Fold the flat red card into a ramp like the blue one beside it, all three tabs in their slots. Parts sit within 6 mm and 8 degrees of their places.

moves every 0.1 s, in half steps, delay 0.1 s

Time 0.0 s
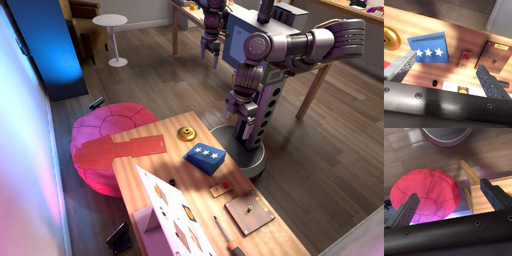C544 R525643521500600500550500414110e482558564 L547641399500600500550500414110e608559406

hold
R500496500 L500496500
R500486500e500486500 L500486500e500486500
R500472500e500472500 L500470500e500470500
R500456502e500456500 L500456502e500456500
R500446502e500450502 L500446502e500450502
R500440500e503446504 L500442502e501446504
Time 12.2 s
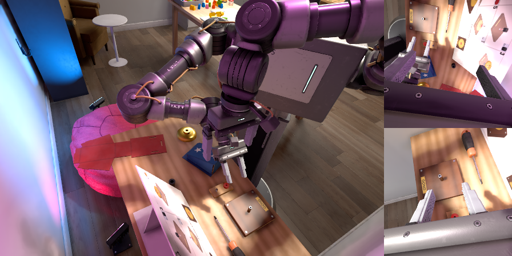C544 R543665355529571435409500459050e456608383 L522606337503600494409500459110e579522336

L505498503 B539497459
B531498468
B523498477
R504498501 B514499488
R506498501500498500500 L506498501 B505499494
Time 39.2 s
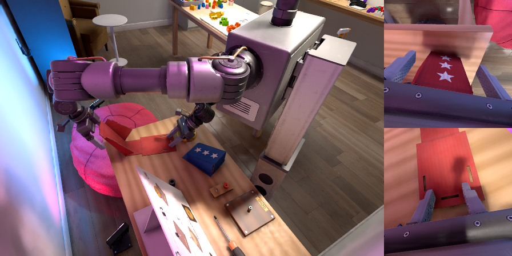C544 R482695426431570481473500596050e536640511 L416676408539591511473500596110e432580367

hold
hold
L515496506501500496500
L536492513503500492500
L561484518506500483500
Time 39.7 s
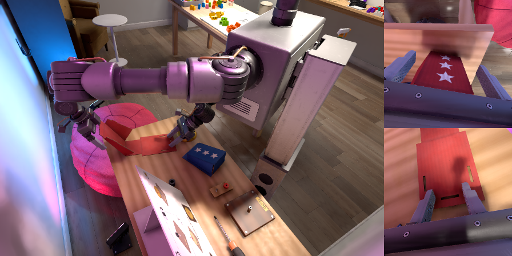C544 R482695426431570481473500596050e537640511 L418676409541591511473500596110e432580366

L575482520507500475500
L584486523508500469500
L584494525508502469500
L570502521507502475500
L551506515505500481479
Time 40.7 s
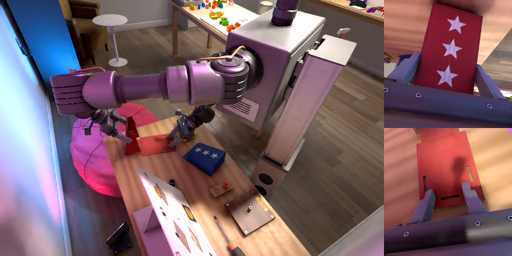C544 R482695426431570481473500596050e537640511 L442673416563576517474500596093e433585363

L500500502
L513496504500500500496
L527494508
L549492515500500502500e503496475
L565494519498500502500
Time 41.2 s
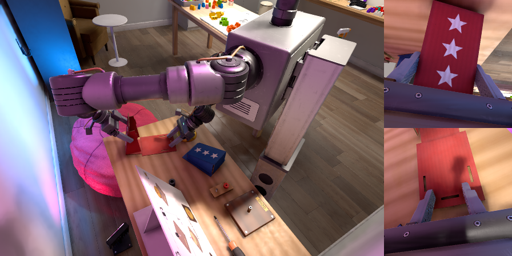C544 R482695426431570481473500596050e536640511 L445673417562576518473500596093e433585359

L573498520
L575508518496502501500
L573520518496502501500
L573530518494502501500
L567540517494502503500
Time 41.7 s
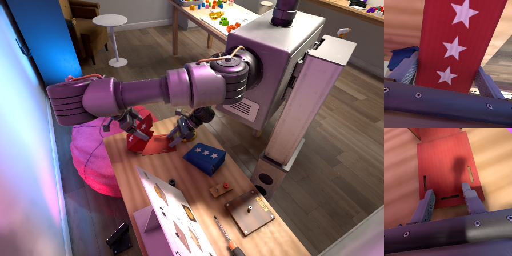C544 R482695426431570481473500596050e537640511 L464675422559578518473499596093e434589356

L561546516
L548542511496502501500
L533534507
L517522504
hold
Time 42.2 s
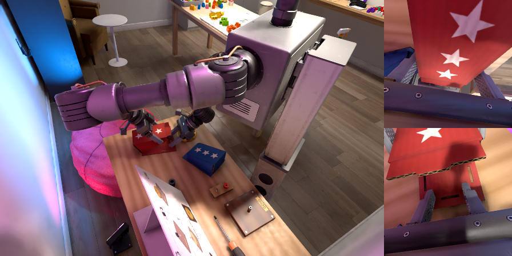C544 R482695426431570481473500596050e537640511 L474683425558580516474499597093e434595359

hold
hold
R503506504502502498500 L500506500497500505490
R507496505502504498500 L502510500495500509500
R523482507 L504514501495502511500
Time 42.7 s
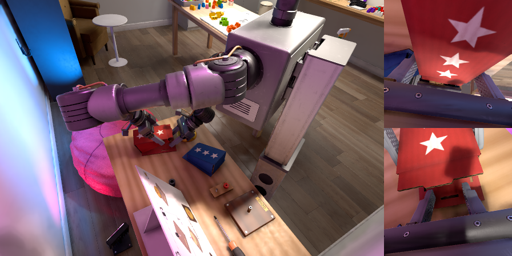C544 R483695426431570482475500597050e537640511 L474685424555582515474500596092e434596360

R540468511 L504512501497504508500
R550458513500500498500 L504508501499502506500
R552452511
R535442507
R512436500
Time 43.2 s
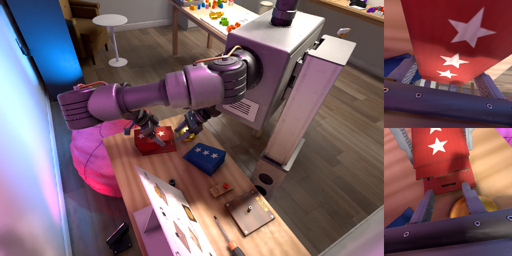C544 R493685429432571482475500597050e543644515 L475686425552584514475500597092e434596361

R481456497
R465480493
R467496495
hold
hold
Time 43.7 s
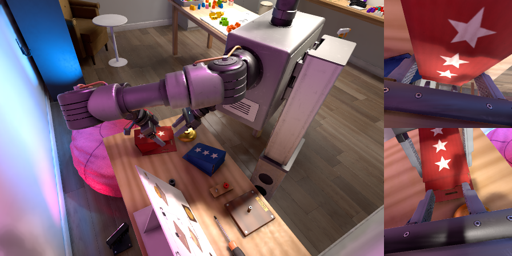C544 R488679428432571482475500597050e550652509 L475686425552584514475500597092e434596361

hold
hold
R500500498e508508499
Re516514496 Le497494506
Re520516495
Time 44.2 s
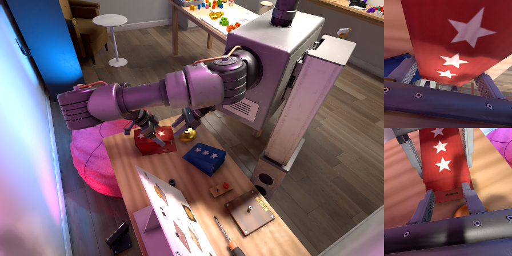C544 R488679427432571482475500597050e552654509 L475686425552584514475499597092e434596361

Re516512496
Re514510496 L500502500
Re511508494
R498512500
R498532498500502500500
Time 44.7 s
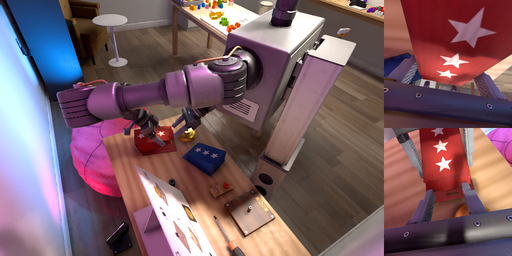C544 R488680427432571482475500597050e555656507 L475686425552584514475500597092e434595362

R494538499e483486508
R488530498e492496499
R481520497e499504490
R477516495500500502500e498504488
R473510494e494500487
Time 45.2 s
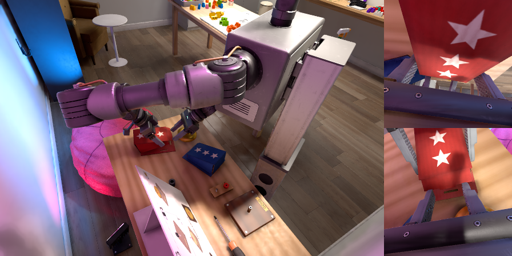C544 R486686427432571483475500597050e553655507 L474686424551585514475499597092e434595362

R469502492499502504500e492498485
R469494492499502504500
R473490494499502504500
R479490497499500504500
R488490498
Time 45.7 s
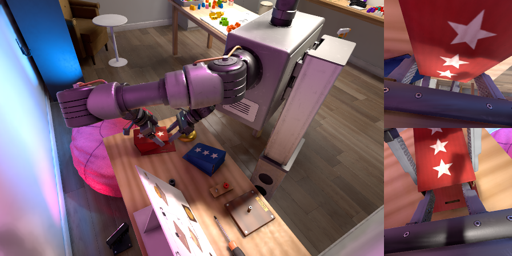C544 R480686426430569483476500597050e552655505 L474686425552584514475500597092e434595362

hold
hold
R504500499500500500500
R512506500500500498500
R521508503501500496500 L504506501499500504500
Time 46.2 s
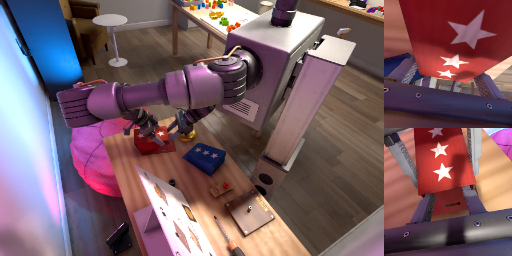C544 R481686426430569483476500597050e552655505 L474686425552584514475500597092e434595362

R523504505 L504510501497500508500
R523506505503500490500 L506514501496502513500
R523516507505500477500 L506518501495502519500
R527526506508502469500 L508520501493502521500
R529528508507502467500 L508518501493500521500
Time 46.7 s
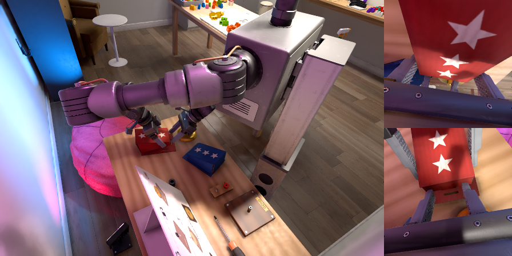C544 R487690427442580486476500597050e564663497 L476690425541591510476500597092e434596365

R525524507508500469500 L506516501495500519500
R521522505506500473500 L504514501496500517500
R515514504505500481500 L502510502
hold
hold
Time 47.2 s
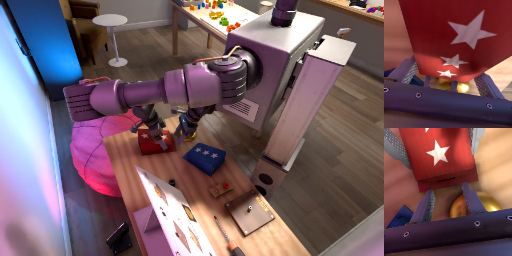C544 R491694428456589489476500597050e573668480 L477692425532594508475500597092e434597370

hold
L500500500500500502509
L500502500
L502504500498500502500
L502506500498500502500
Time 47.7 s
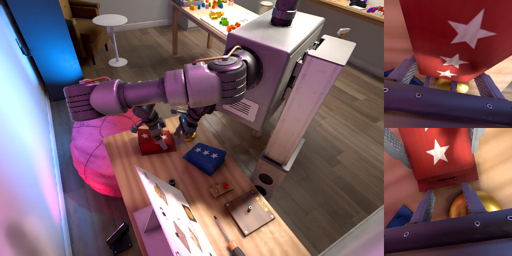C544 R491694428456589489476500597050e573668480 L477692425531595508475499597093e434597370

L502506500498502502500
L500506498498502502500
L500506500498500502500
L500506500498500502500
L502506500498500502500
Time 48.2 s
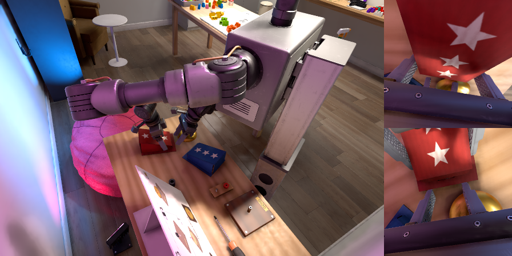C544 R491694428456589489476500597050e572668480 L477694425529595507476500597093e434598371

L502506500498500502500
hold
hold
L500502500500500500500
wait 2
L500506500500500500490
L500510500
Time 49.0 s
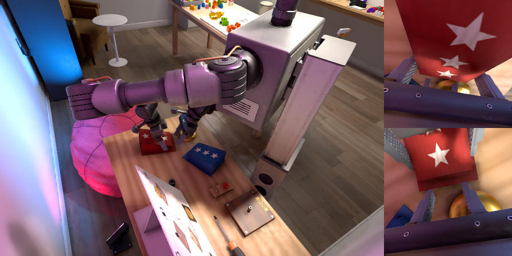C544 R491694428456589489476500597050e572668480 L477694425528596507476500597093e434599372

L500512500
L500514500
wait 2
L500508500
L500502500500500500518
hold
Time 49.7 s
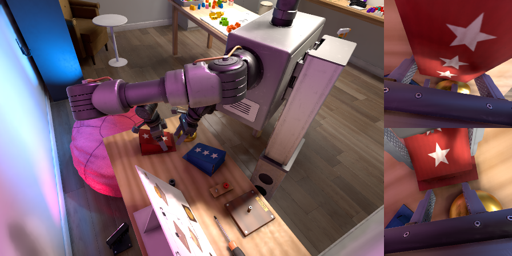C544 R491694428456589489476500597050e572668480 L477694425528596507476500597096e434599372

L500500500
hold
hold
hold
hold
hold
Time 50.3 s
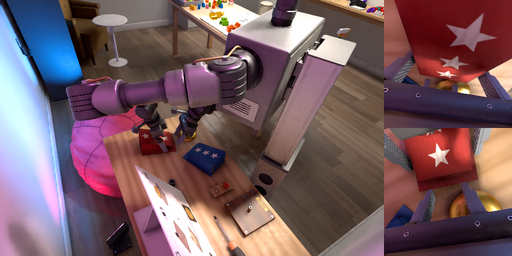C544 R491694428456589489476500597050e573668480 L477694425528596507476500597110e434599372

hold
hold
R502496500500500500540e497500508 L498490500
R506486501500500500540e495500511 L492466497
R512474502500500500540 L481438497
R515464504500500500540 L473412494499500504500
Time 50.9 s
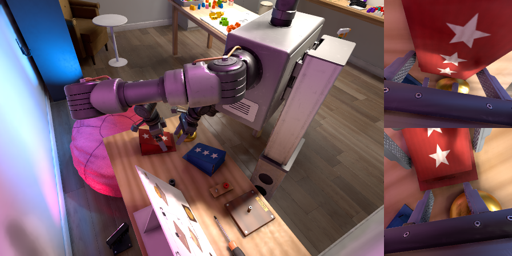C544 R492691428456589489476500597069e572668481 L475689425528596507476500597110e433595370

R515458504500500500540 L467400493497500510500
R515456504500500500527e498498498 L463394493495500521500e493410505
R515456504e499500496 L463402493494500527500e495410519
R513464504e492498501 L469418494491500525500
R510476503e491498505 L479444495494500517500
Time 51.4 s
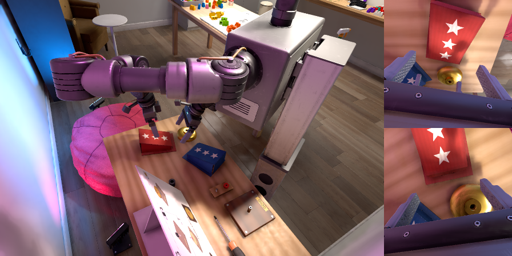C544 R495682429456589489476500597110e571668482 L467666423513599504476499597110e432576370

R504488501e493496505 L490470497497500508500
Re498498500 L496492499
hold
hold
hold
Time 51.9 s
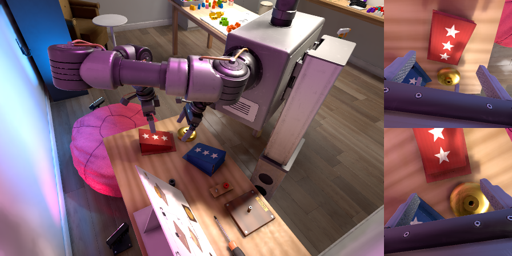C544 R496680429456589489476500597110e570667482 L465662422509600503476500597110e432572371

hold
L502500500
L504498499
hold
hold
L500500502
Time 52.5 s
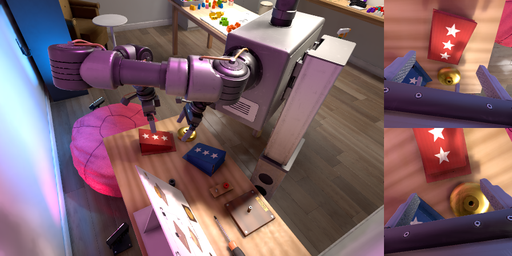C544 R496680429456589489476500597110e570667482 L466662422509600503476500597110e432572372

hold
hold
hold
hold
hold
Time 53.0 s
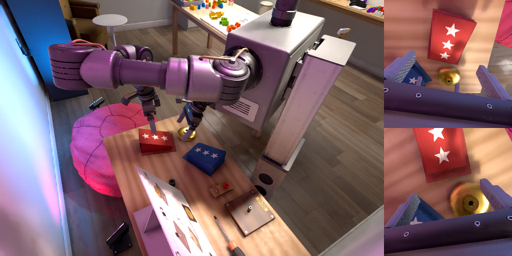C544 R496680429456589489476500597110e570667482 L466662423509600503476500597110e432572372

hold
hold
hold
hold
hold
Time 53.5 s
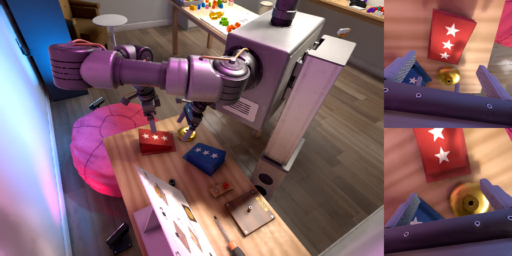C544 R496680429456589489476500597110e570667482 L466662423509600503476500597110e432572372

done
